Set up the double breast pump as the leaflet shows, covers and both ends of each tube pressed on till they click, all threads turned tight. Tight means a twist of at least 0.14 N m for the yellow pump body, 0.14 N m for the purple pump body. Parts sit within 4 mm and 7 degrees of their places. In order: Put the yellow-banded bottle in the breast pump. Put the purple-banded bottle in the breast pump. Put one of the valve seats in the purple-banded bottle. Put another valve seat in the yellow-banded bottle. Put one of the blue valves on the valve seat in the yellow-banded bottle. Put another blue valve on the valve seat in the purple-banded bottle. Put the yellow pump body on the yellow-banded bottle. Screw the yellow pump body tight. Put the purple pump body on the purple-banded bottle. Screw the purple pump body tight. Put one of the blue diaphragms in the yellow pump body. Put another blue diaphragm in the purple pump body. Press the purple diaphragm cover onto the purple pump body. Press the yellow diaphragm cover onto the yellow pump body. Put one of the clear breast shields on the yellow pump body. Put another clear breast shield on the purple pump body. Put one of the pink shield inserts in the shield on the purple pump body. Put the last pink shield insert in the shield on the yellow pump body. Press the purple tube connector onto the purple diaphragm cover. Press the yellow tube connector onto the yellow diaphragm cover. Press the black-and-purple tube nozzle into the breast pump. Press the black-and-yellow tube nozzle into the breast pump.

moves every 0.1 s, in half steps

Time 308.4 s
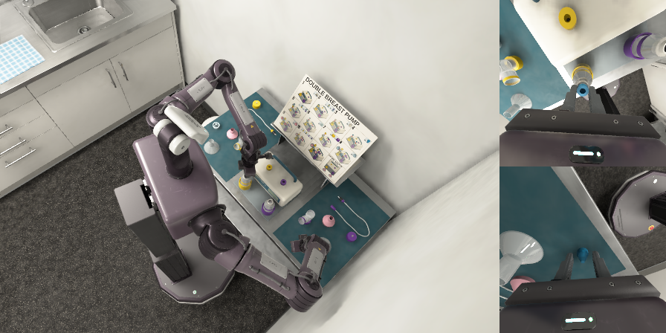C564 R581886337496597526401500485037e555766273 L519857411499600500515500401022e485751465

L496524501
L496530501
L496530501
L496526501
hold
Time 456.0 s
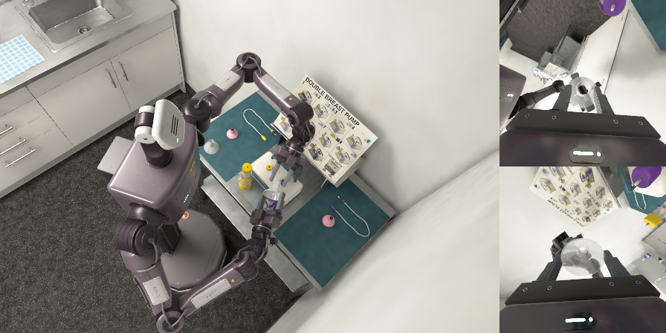C564 R540793363531500595433571522079e453800258 L544792373460556427592526470042e511749475

R475500452498502494500 L507502557501504497506
R466508474488504479500 L479520568502514489500
R463516510477508464500 L444538567504524483500
R466522539470508456500 L422548558505528481500
R471522552467508455500 L414552550505530481500
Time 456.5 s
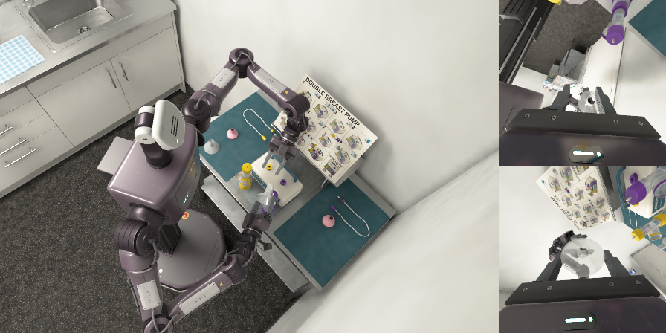C564 R533796361536507593453587512079e445798253 L535800390456562435589517457048e503749480

R475522557468508457500 L412556545504532481500
R476522554466506457500 L413556542504532483500
R473522553464504458500 L417556547505532485500
R473524551464502458500 L422556552505534485500
R468528551463500459500 L424556559503534486500
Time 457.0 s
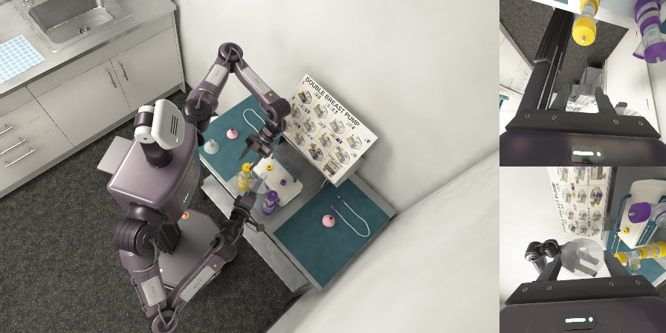C564 R526803376546519587492598482079e447802258 L512816403449572452573506432048e492748485

R466530545461500460500 L429558566501534487500
R462534540461500460500 L435558570501534487500
R460538535461498460500 L440558573502534489500
R458540529460496462500 L445558575503534490500e479502506
R455542522460494462500 L448558576503534490500e478496504
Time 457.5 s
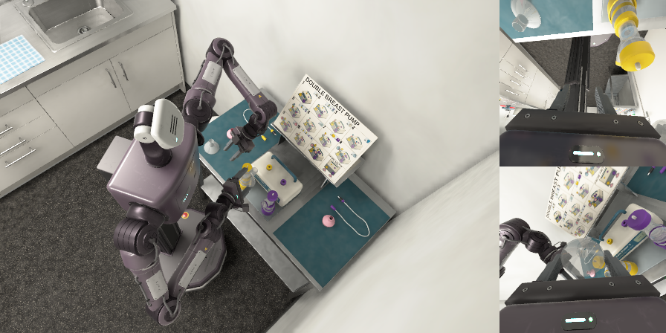C564 R516813388555532578528580448079e447808265 L495833424445578470548500412048e483747488

R454546514458492465500 L453558578503536490500e486490503
R452548508457492465500 L455558582502536493500e494488500
R452548504457492465500 L457558581502536495500
R453548501455490466500 L457558581502536495500
R454550503455488468500 L456560579500536496500
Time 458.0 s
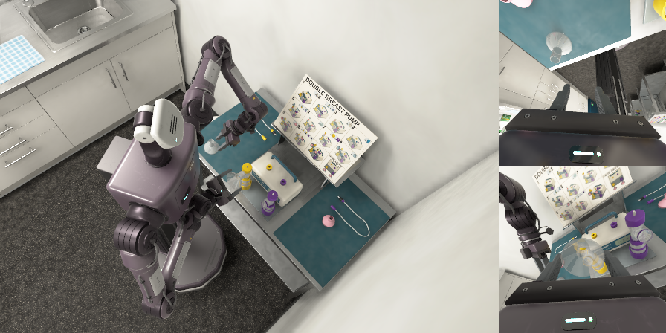C564 R505826390560542568552545427079e442811268 L484848444443581489518499402048e481744488

R458550503456488470500 L459560576501534497500
R468546506460490475500e517516532 L465556565502532499500
R478540509466490479500e539510530 L475548551502526499500
R491524505478494487500e540502521 L487530527501514497500
R498508501492498495500e528498511 L495510508499506498500
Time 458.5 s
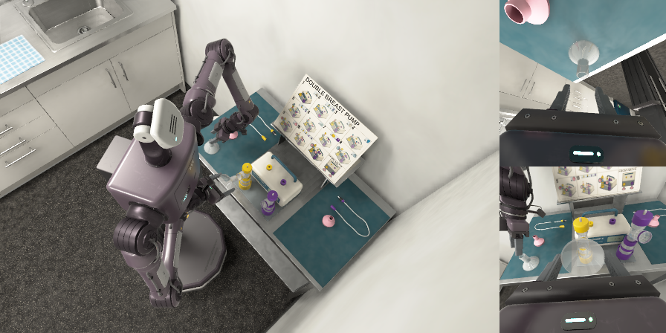C564 R497838392565550557566501425079e448814275 L475864462443582506490500401048e484746488

R497502499e521496505 L496502500
Re520496503
R497498499500500500500e520494503
Re518494502
hold
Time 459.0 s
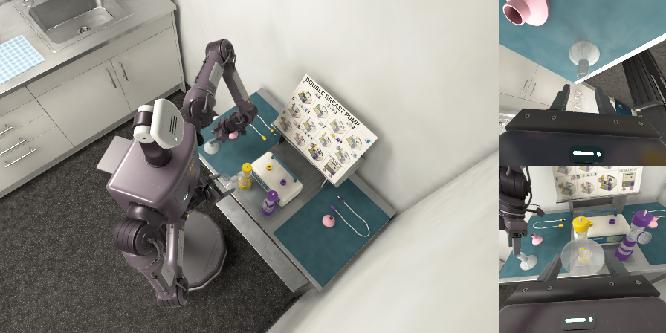C564 R496839392565550557566500425079e453813276 L474864462443582506489499401048e484746488

hold
hold
hold
hold
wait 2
R505502507504500494500 L498520501
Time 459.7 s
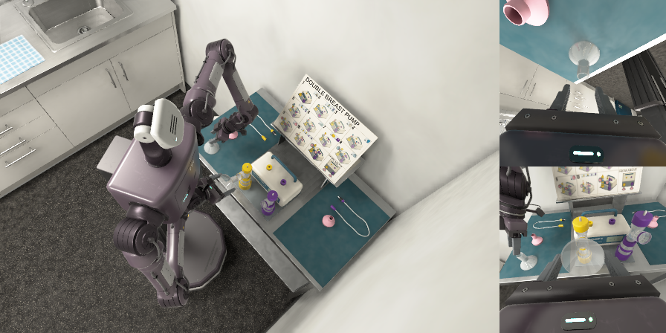C564 R497839393565549557566500425079e453812276 L474865463443582506489499401048e484746488

R511506513507498491500 L496540501503500501500
R511508511 L496544500
R509506507 L497540499
R505504507 L497534499
R504502505 L497526499
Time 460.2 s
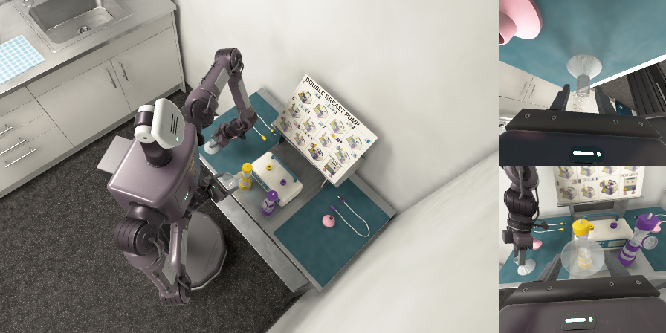C564 R500841396566546559566500425079e454813277 L474876463443582507489500401048e492753485

R505500507499500503500 L497512499
R507496506497500503500 L497502499
R507494508497500503500e519498510
R507494508497500503500e528494511
R507498506497500503500e527494509
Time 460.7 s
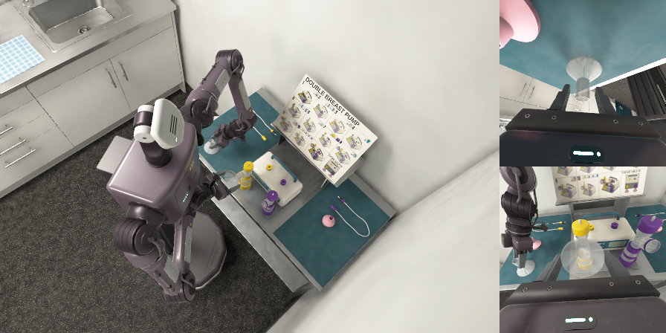C564 R503840398565550558566500425079e458812279 L474877463443582507489500401048e493754484

R505502507e522494507
R505504507
R505506507
R505506507
R507506506
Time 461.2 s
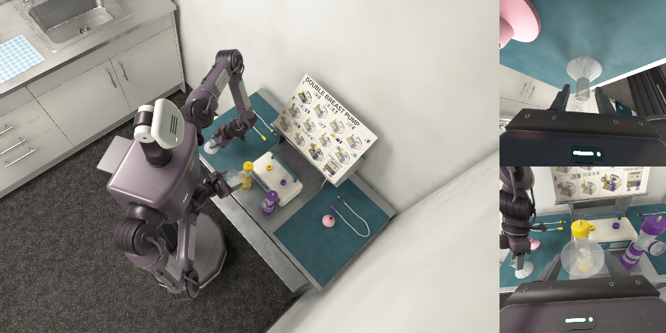C564 R505842400565550557566500425079e461812281 L474877463443582507489500401048e493754485

R507508506
R504506505
R501502502
hold
hold
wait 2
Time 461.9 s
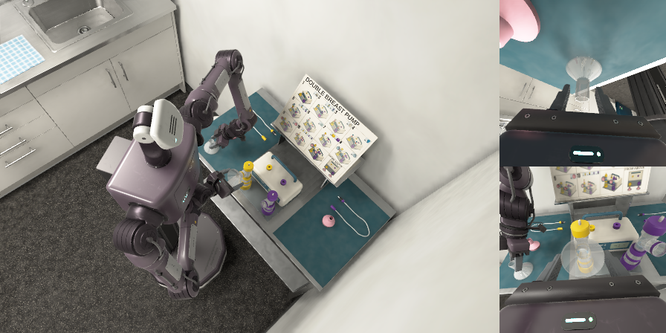C564 R506843401565550558566500425079e462812282 L474877463443582507489500401048e493754484

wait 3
L500498500
hold
L498500501
hold
hold
R497502497501502497500
R493502492502502495500
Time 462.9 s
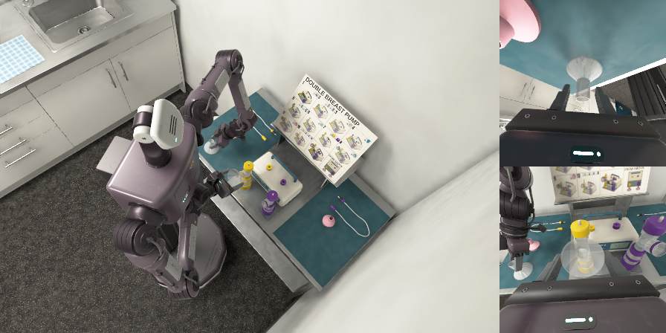C564 R506843400565549557566500425079e462812282 L474877463443582507489500401048e493754485

R490504491502502495500
R487504490504500494500
R488502492
R492500495
R495500498502500499500
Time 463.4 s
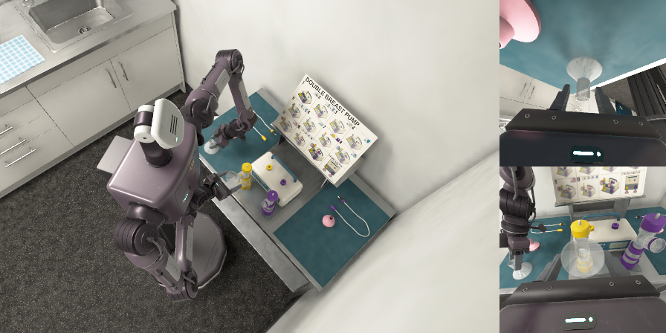C564 R504844399567546558566500425079e460812281 L474877463443582507489500401048e493754485

hold
hold
R497498499500500500516 L497498499500500500477
hold
hold
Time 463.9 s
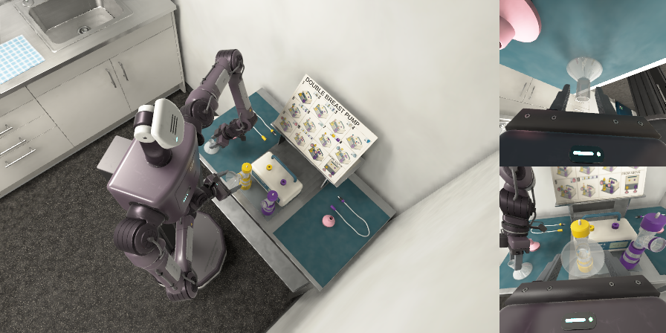C564 R504844399567545559566500425083e460812281 L474877463443582507489500401048e493754485

hold
hold
hold
R494496496 L499494498
R478484483504498499500 L498468494496496501500
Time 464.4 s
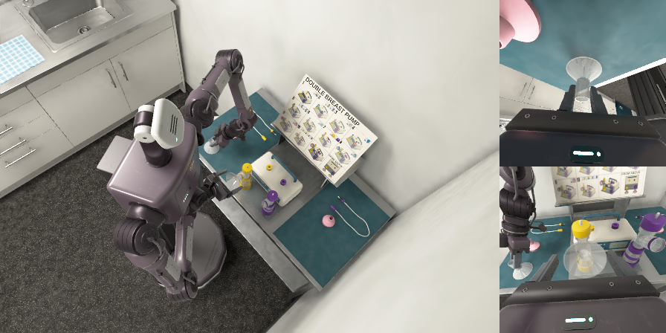C564 R504844399567545559566500425095e460812280 L474876463443582507489500401027e493754485

R462472468509496496506 L499438487491490505500
R457466455519492493500 L504416473487482511500
R460466447528488489500 L511406457483478517500
R478470442532484488500 L521408444481476518500
R496474439532482490500 L528414435479476519500
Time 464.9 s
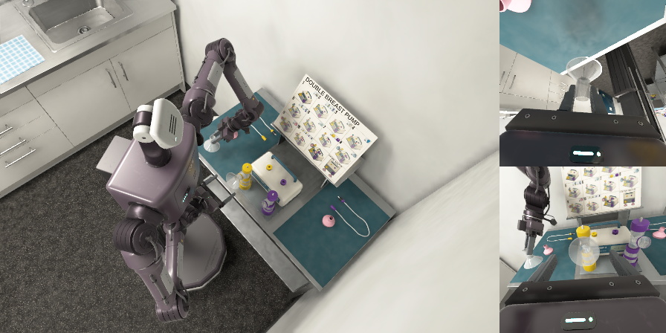C564 R495835386564528572573509432101e455803262 L477855454435575486506487401027e484745488

R518478441532482490500 L532420428480476521500
R535480448532484490500e508446454 L533424425480476521500
R540482454531482490500 L533430425480476521500
R541484456529482491500e508478486 L533434425482476520500e527498492
R543484457529482491500e510484492 L533434420482478520500e532496490
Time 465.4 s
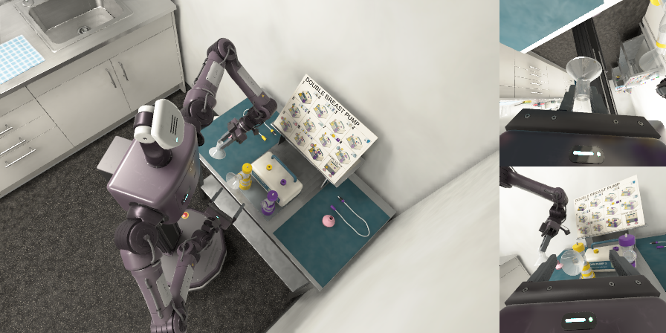C564 R504830372552499586584520450101e455790250 L487835435429558459530473409027e486745487

R547482456528482489500 L537426408479476523500e529506493
R552482456530480488500 L541430411479476523500e522516491
R553482460531480490500 L543434417479478523500
R548482469527482492500 L543438419481478522500
R541482478523484493500 L546442415480478521500
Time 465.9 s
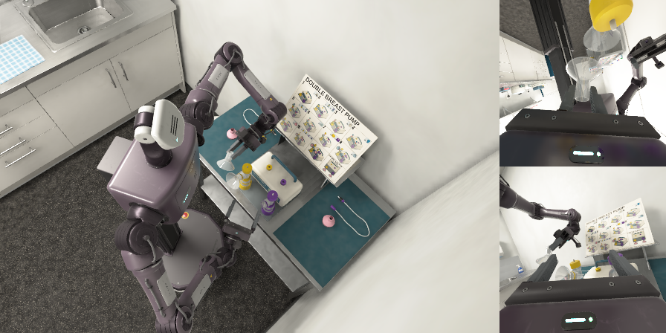C564 R519826361534471589593524472101e459792253 L499817412431532436555466424027e493749485

R524486491518490495500 L548448415478478521500
R508490499507496497500 L555456416479478523500
R500494500 L564480422481480522500
L571504428481480522500
R498500501502500499500 L571534440479480523500
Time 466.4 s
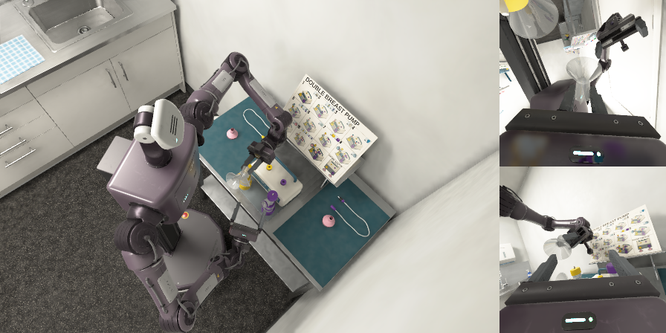C564 R523824360529464589595523479101e461795257 L514808392439507421573467441027e500759481

L566556455481480522500
L549548455483482522500
L529526448486484518500
R495498498 L510508460489488511500
L498500479495494504500
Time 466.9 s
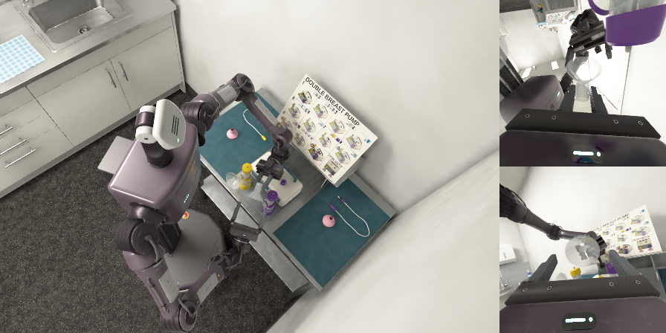C564 R523824361528463588595523479101e461795257 L529817378453481414587475458027e503778473

L496498491
L498498494500498500500
hold
hold
hold
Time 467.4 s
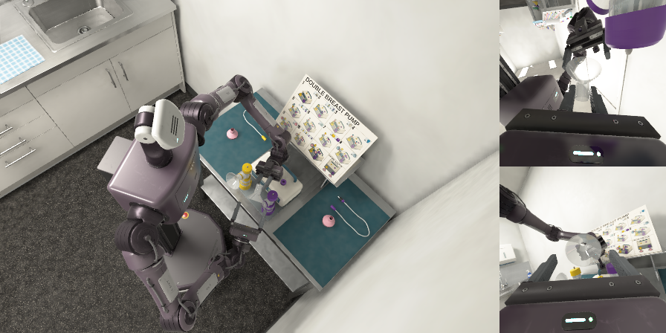C564 R523824361528463588595523479101e461795257 L529817377455479413588475460027e502779473

hold
hold
hold
L495498498
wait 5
R502494512
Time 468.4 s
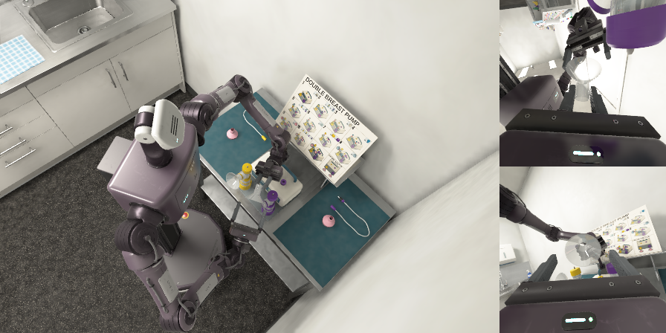C564 R523824361528463588595523479101e461795257 L528817376455479413588475460027e502779473

R506488526502500499500
R506488528
R504490522
R505490518
R501490514 L495496498
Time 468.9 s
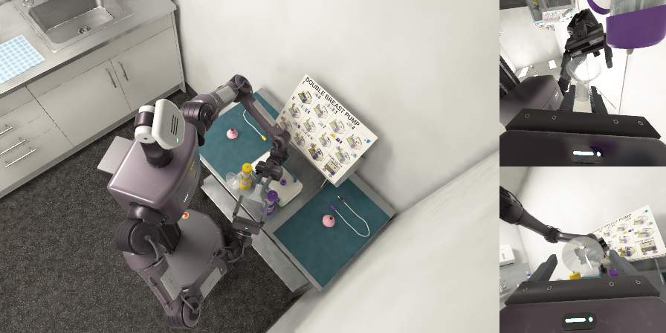C564 R525821367528462588595523479101e464797260 L528817377455479413588475460027e502779473

R498494507
hold
hold
R499498498500500500476
hold
hold
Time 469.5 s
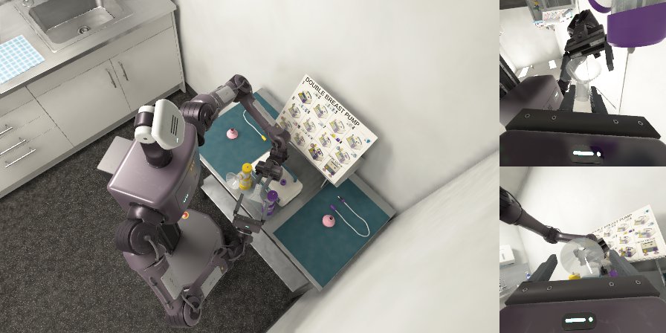C564 R526821368528462588595523479101e464797261 L528817377455479413588475460027e502779473

hold
hold
hold
L497498497501500502515
hold
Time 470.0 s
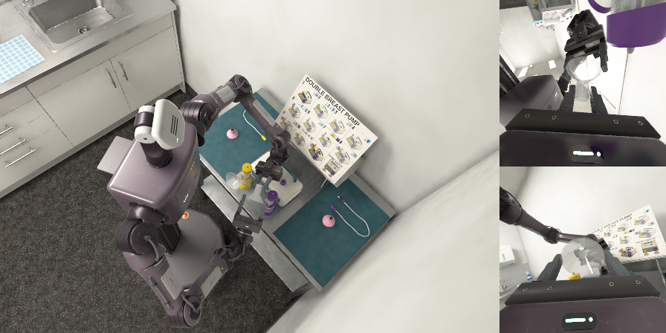C564 R525821368528462588595523480080e464797261 L528817376455479413588475460027e502779473

R497500497500502500496
L496498500
R496498500
hold
R496500495 L499496503
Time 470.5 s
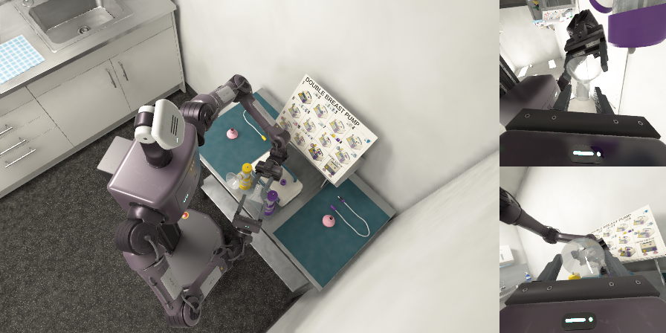C564 R525821368529462588595524479080e464797260 L528817377455479413589476460042e502779473

R489510472 L506488526
R481520452497500499500 L513480549504498500500
R485520461490506502500 L506490560517494504500
R492514479481514507500 L493504560527490509500
R495510493479514508500 L489510549527488509500
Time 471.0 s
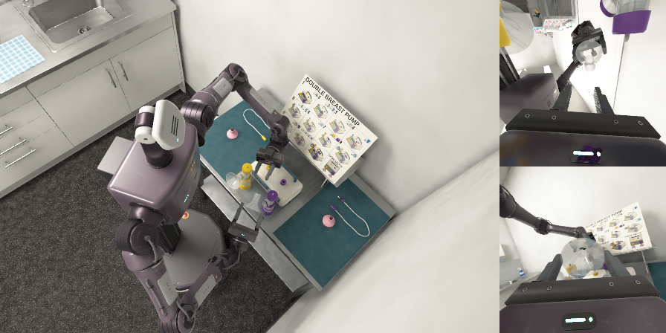C564 R523825360536472589592524470080e460793254 L530816391461490408592486463042e496770480

R497510497482510505500 L488512535520490507500
R499508498484508504500 L489514528517490506500
R499508496485508506500 L490514525517490506500
R499508496485510506500 L489512526517490506500e470486516
R497508499484510504500e505482490 L487512527517490506500e463502510
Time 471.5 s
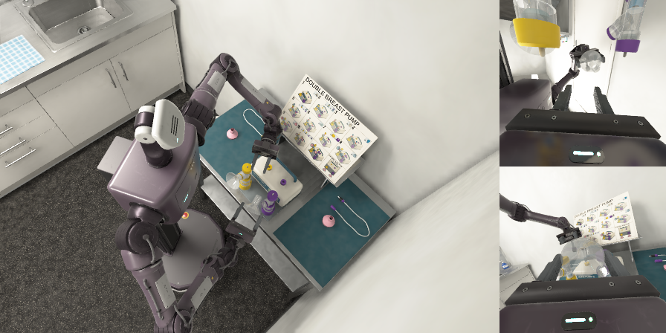C564 R523828360545488588588523458080e459787250 L528820399470504405595498470042e487763485

R497508499484508504500 L485514527516490509500e462512508
R497508499485508506500 L486514531518488508500e455518507
R498512501479512508500 L484520541523484508500e440526506
R498514501473516508500 L479526551528480513500e426524503
R497518499469516510500 L477530556531478514500e419528497
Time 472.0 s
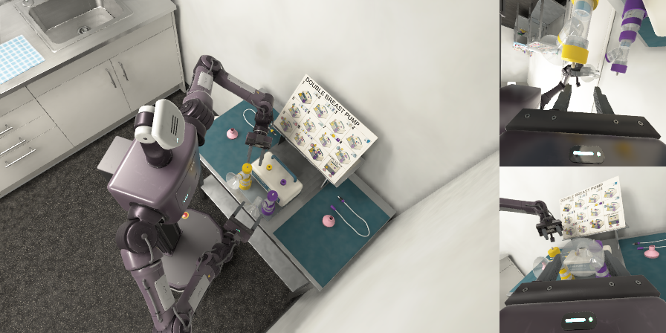C564 R524831360554506584582519446080e459782247 L524826409482521404598511484042e470769487

R497516499469516510500 L477532556530476512500e420526493
R497516499469514510500 L481532555528474513500
R499516498470514512500 L481532557527472513500
R501516497470516512500 L479532557527472513500
R499516498470514512500 L479532557527470513500
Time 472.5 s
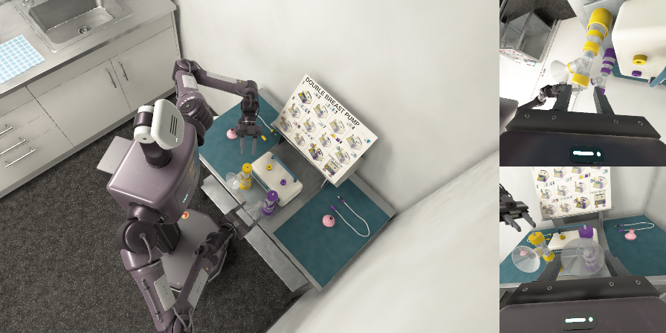C564 R524836360563535569571509430080e461780246 L519835426502546411596524515042e448772484

R499512498472512511500 L479532557526468511500
R500510496477510507500 L480532559525468510500e436504473
R499506498486506503500 L478530558523468508500e440514467
R499502498494502502500 L478530558521466509500e440518461
L480530559523466508500e445518459
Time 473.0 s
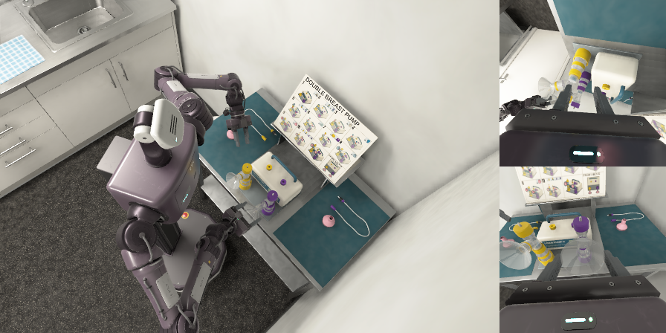C564 R524839360565550557566500425080e465779248 L513845445524567430581526553042e430774475

L480530559522466507500e449516458
R497500499500502500500 L478530560519464505500e451514457
L479530562519462504500e455512455
R497498499500500500500 L479530562519462504500e459518449
R497498499 L479530562518462502500e464532441
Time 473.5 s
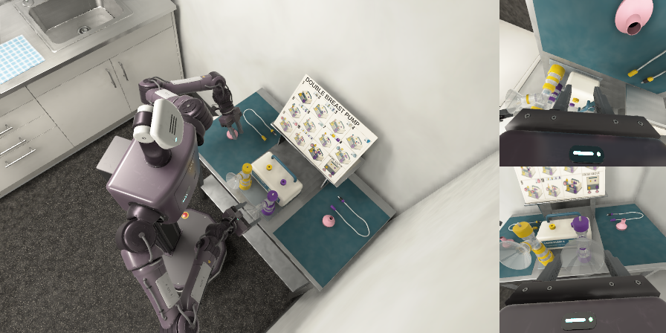C564 R524839360565550556565500424080e465779248 L508853460540578452559518579042e417778462

L476530561515462501500e468538435
L478530560515462501500e477546430
L479532562516462498500e487554423
L478532560516462496500e491548426
L481532550513466495500e498540434
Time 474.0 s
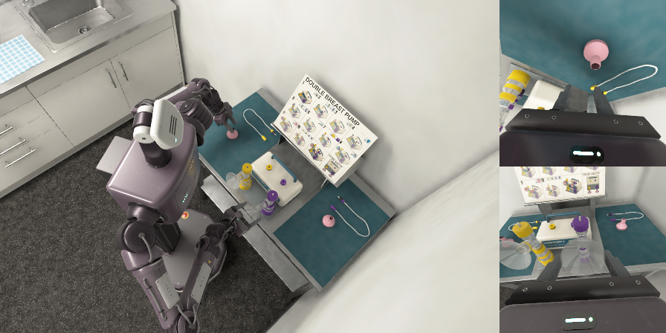C564 R524839360565551556565500424080e465780248 L502863479554583484522504597042e411791443

L485528538509472496500e505538442
L491518521506482498500e504524462
L497508508504492499500
hold
L498500501
